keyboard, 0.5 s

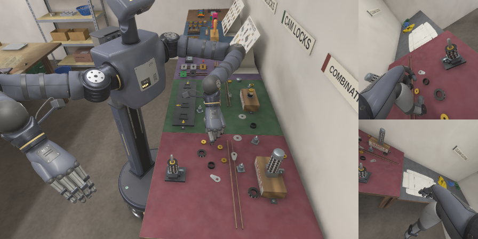R -300 480 314, 0 100 0, 85 0 -53, 96, tips 15 -12 123, 21 106 124, 4 106 125, -13 107 122, -28 104 102. L 92 643 605, -4 100 0, -11 0 99, 27, tips 16 -18 108, 16 -75 108, 6 -44 74, -10 -40 66, -21 -39 59. Camera 753, -3 66 75, 100 5 0

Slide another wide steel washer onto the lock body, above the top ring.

L> d91 f38 w58 k1 q3 j2 z2 thumb 0 0 1 index -1 0 1 middle 0 1 0 ring 1 0 1 little -1 0 1
